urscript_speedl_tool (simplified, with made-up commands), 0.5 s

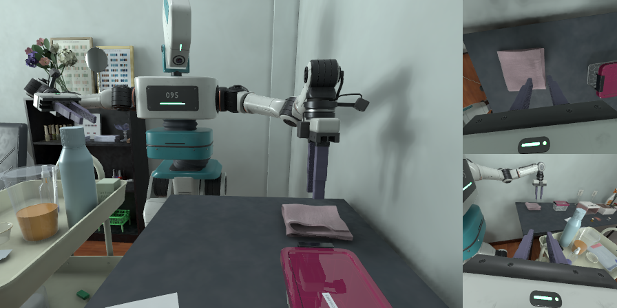R -470 73 825, 84 37 -39, -42 0 -91, 35. L 195 209 553, 0 100 -6, -5 -6 -100, 40. Camera 1072, 0 22 98, 100 -1 0

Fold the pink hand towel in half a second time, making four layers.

right: speedl(in_tool([0.000, 0.000, 0.000, 0.00, 0.00, 0.00]), a=5)
right: rq_move(185)
left: speedl(in_tool([-0.033, -0.060, -0.080, 0.01, 0.00, -0.15]), a=5)
left: rq_move(175)
